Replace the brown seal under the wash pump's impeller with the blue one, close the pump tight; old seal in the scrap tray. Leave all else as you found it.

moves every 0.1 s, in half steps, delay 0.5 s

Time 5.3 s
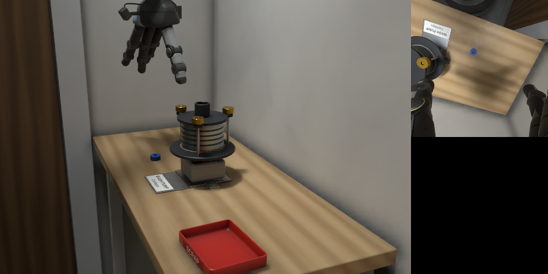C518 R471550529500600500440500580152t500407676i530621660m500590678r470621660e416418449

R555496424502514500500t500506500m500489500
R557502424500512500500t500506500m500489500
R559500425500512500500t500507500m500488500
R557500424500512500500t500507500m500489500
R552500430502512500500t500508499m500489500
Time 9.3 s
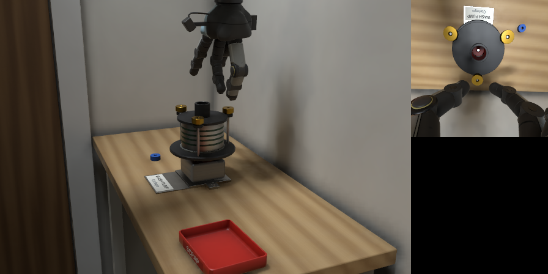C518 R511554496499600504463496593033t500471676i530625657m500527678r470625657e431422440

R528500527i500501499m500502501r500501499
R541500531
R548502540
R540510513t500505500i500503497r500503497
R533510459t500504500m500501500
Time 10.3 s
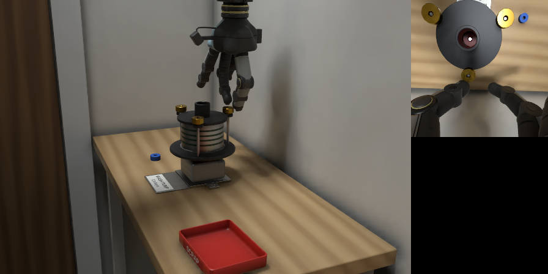C518 R516562501499600503463497593030t500471676i530622659m500525678r470622659e438427445

R466502543m500491498
R487502569m500497500
R518500552m500501500
R539500533
R548500538t500505499m500501500
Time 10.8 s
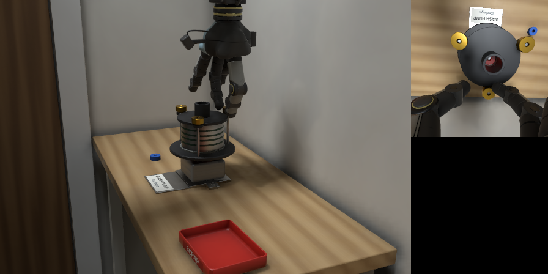C518 R509562489499600504463496593035t500472676i530622659m500530679r470622659e433423438

R540506515t500509499
R530506464t500511498
R511500435t500509498
R483498444t500502499
R461500465t500499500
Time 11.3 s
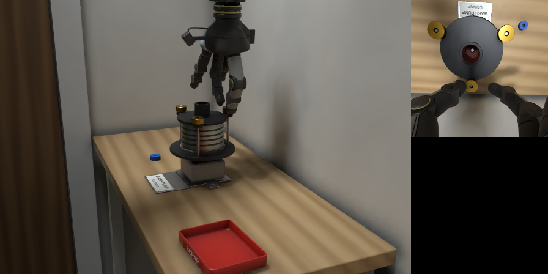C518 R512562500499600503464497593038t500464677i530622659m500526678r470622659e435425443

R453502464
R461504491t500498501m500491499
R466502543m500491499
R487502567m500497500
R518500552m500501500
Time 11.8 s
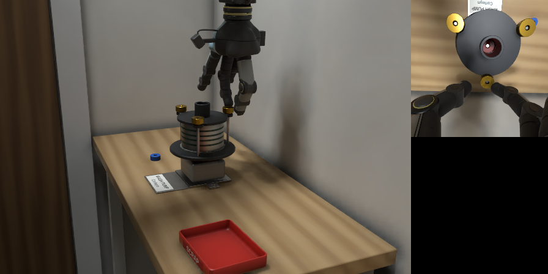C518 R514562493499600504463496593035t500474675i530622659m500532679r470622659e437425440

R539500533
R548502540
R540506515t500509498
R530504464t500511498
R510500437t500509498
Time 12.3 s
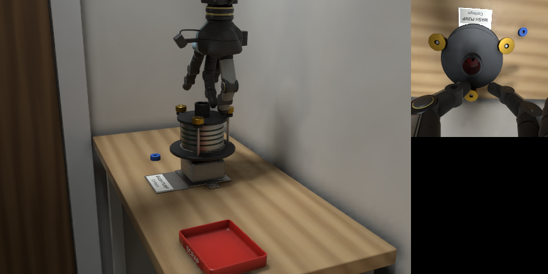C518 R507563498498600503463497593031t500470676i530622659m500524678r470622659e432423441

R483498446t500502500
R461500465t500499500
R453502464m500494499
R461502489m500491498
R469500541m500490498
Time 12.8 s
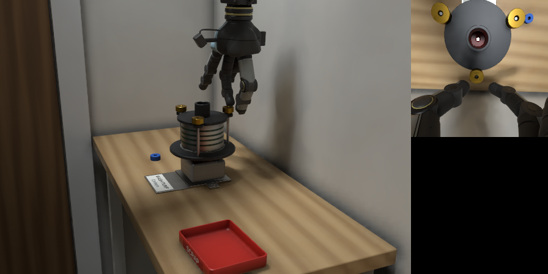C518 R517563497498600503463497593031t500472676i530622659m500526678r470622659e439427443

R489500567m500497499
R518502552m500500501
R539500533m500502501
R548502540
R532506538t500509499
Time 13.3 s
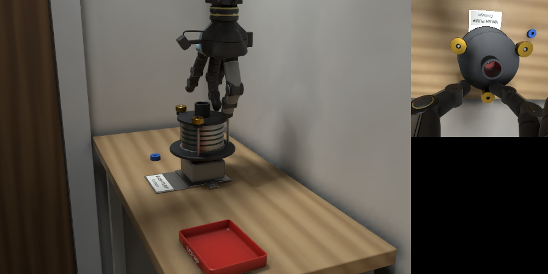C518 R508562491499600504463496593031t500472676i530622659m500526678r470622659e432422438

R509506522t500511499
Rt500510498
R498500500t500509498
hold
hold
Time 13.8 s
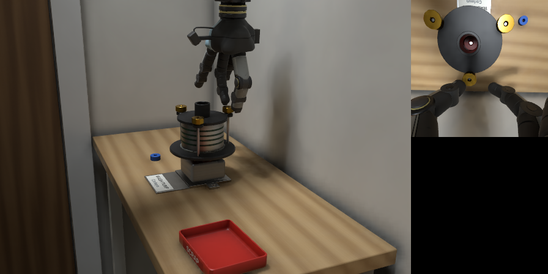C518 R514562503498600503463497593037t500465677i530622659m500526678r470622659e437426444

R504498476
R518500442t500502499
R508500430t500499500
R483500446t500496501
R461498465t500495501
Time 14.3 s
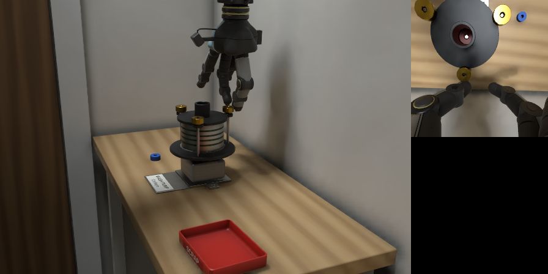C518 R515563504498600503462496593028t500474676i530622659m500526678r470622659e439428445

R453500464
R461500489m500490498
R469500539m500490497
R487502565m500496499
R518502552m500501500
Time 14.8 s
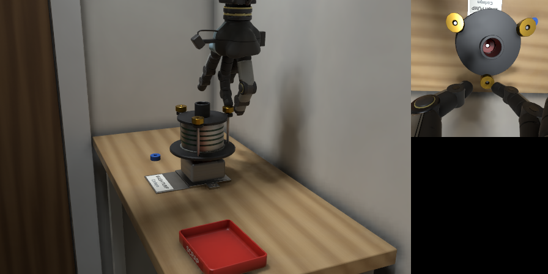C518 R514562493499600504463496593034t500476675i530622659m500533680r470622659e437425440

R539500533
R548502540
R540506515t500509498
R530504464t500512498
R510498437t500510498e492490476
